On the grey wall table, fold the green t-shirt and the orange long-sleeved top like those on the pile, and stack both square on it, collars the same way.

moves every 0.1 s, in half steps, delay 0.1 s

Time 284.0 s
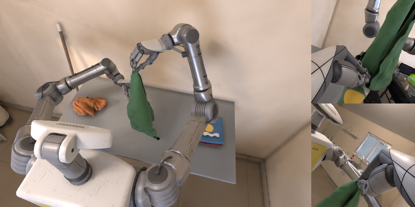C552 R482634399447582478424443470000t519550631i519562636m506558635r489555632e555670371 L469700406508542410401513497000t519448634i526442637m506452632r489448632e366686405

Rt503526486 Lt504467481
Rt503526486 Lt504467481
Rt503526486 Lt504467482
Rt503526486 Lt504468482
Rt503526486 Lt504468482
Rt503526486 Lt504470483i494523490m500503498
Rt503526486 L504500498t501484492i496514494m500496501r500495500
Rt503526486 Lt500498498i498508497m500494502r500497500
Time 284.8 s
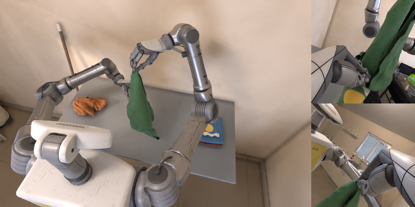C552 R482634399447582478424443470000t519550631i519562636m506558635r489555632e555670371 L469700406508542410401513497000t519448633i526441637m506452632r489448632e366686405

Rt503526486 L504500498t498510501i499499499m500490503r500493500
Rt503526486 Lt498513501i500495499m500487503r500492500
Rt503526486 Lt498515501i500490500m500489502r500492499
Rt503526486 Lt498514500i499490499m500487501r500491499
Rt503526486 Lt498510500i499492500m500489501r500490500
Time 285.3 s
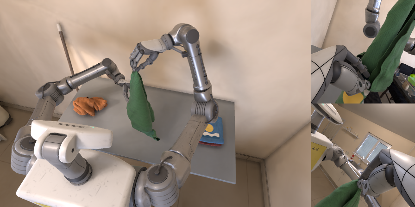C552 R482633399447582478424443470000t519550631i519562636m506558635r489555632e555670371 L470701406508542410401513497012t516464634i526433636m506438634r489437631e367686406

Rt503526486
Rt503526486 Li500498500
Rt503526486
Rt503526486
Rt503526486 Lt500502500i500498500m500498500r500498500
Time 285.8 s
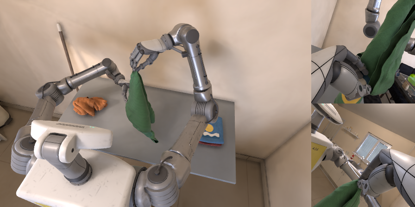C552 R482634399447582478424443470000t519550631i519562636m506558635r489555632e555670371 L470701406508542410401513497024t515469634i525429635m506430635r489429631e367686406

Rt503526486 Lt499505500i500495500m500495500r500495500
Rt503526486 Lm500495500
Rt503526486
Rt503526486
Rt503526486
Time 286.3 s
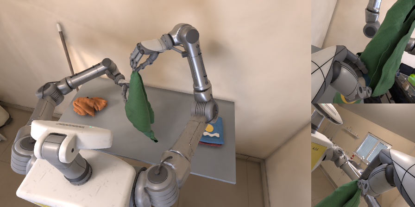C552 R482634399447582478424443470000t519550631i519562636m506558635r489555632e555670371 L470701406508542410401513497033t515474634i525425635m506424636r489424631e367686406

Rt503526486 Lt500501500i500499500m500499500r500499500
Rt503526486
Rt503526486 Lt500501500i500499500r500499500
Rt503526486 Lt500501500
Rt503526486
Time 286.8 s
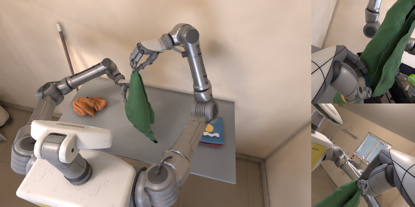C552 R482634399447582478424443470000t519550631i519562636m506558635r489555632e555670371 L470701406508542410401513497036t514475634i525423636m506423636r489423631e367686406

Rt503526486
Rt503526486
Rt503526486
Rt503526486
Rt503526486
Rt503526486
Rt503526486
Rt503526486
Rt503526486 L498500496t500501500i500499500m500499500r500499500
Rt503526486 L498508496
Rt503526486 L498514498t500502500i500498500m500498500r500498500
Rt503526486 L500516498t500501500i500499500r500499500
Rt503526486 L500516498t500502500i500499500r500499500
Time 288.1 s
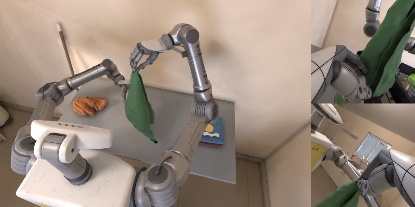C552 R482633399447582478424443470000t519550631i519562636m506558635r489555632e555670371 L469702406508542410401513497038t514476634i525422636m506422636r489422631e367687405

Rt503526486 L500516498t500501500i500499500m500499500r500499500
Rt503526486 L500512498
Rt503526486 L498506496
Rt503526486
Rt503526486
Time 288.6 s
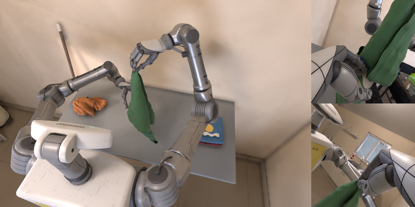C552 R482634399447582478424443470000t519550631i519562636m506558635r489555632e555670371 L469706406508542410401513497040t514477634i525421636m506421636r489420631e367689405

Rt503526486 L500498498
Rt503526486
Rt503526486
Rt503526486
Rt503526486
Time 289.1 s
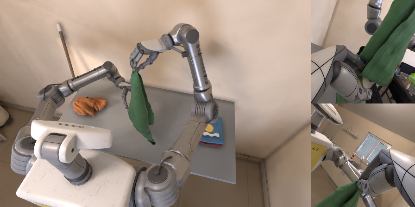C552 R482634399447582478424443470000t519550631i519562636m506558635r489555632e555670371 L469706406508542410401513497041t514477634i525421636m506421636r489420631e367689405

Rt503526486
Rt503526486
Rt503526486
Rt503526486
Rt503526486
Rt503526486
Rt503526486
Rt503526486
Rt503526486
Rt503526486 L500492496
Rt503526486 L500484492t500499500i500501500m500501500r500501500
Rt503526486 L499480490
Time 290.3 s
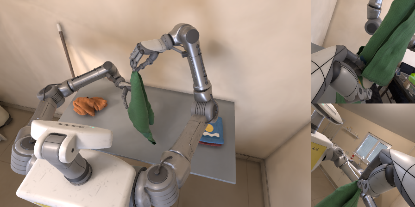C552 R482634399447582478424443470000t519550631i519562636m506558635r489555632e555670371 L470706406508542410401513497041t514477634i525421636m506421636r489420631e367689405

Rt503526486 L499480490i500502500m500502500
Rt503526486 L500480492t500498500r500504500
Rt503526486 L502482494t501491498i499505499m500503499r500507500
Rt503526486 L502488494t500498500i500503500m500503500r500502500
Rt503526486 L502494496t500498500i500502500m500501500r500503500
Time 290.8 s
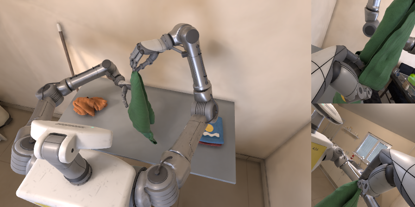C552 R482633399447582478424443470000t519550631i519562636m506558635r489555632e555670371 L470701405508542410401513497035t514474634i525424635m506423635r489424631e367687405

Rt503526486 L502496496t500490498i500506499m500504499r500503500
Rt503526486 L502498498t500500501i500502500m500502500
Rt503526486 L502498498t500498501i500504500m500505500r500503500
Rt503526486 L502498498t500501502i500502501r500503500
Rt503526486 L502498496t501496500i500504500m500505500r500503500
